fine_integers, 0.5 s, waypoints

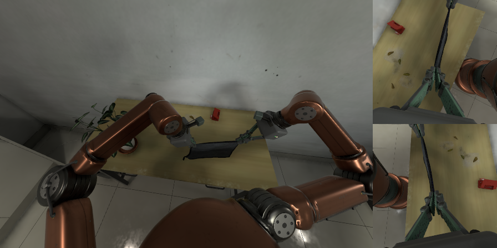R 305 -430 222, 32 28 -90, 84 -52 13, 2. L 429 -236 222, -5 -38 -92, -82 54 -18, 4. Camera 225 -45 743, 48 -36 -80, -60 -80 0
30474,-43018,22238,-25885,-14847,-6550,180,42850,-23605,22218,13246,-25589,4658,353

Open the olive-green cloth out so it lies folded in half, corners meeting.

36413,-49679,12414,-25909,-14836,-6547,0,48921,-30123,12412,13250,-25590,4640,525
